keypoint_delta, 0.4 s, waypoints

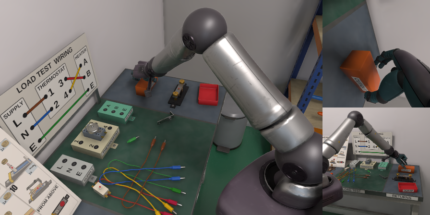R -93 637 900, 22 75 62, -94 -1 35, 67, tips 15 6 124, 24 88 125, 6 88 125, -10 40 66, -21 39 59. Camera 696, -3 67 74, 100 4 0

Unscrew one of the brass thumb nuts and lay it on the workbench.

R552449489481533451491533453t500499500i500500500m500500500r500500500l500500500
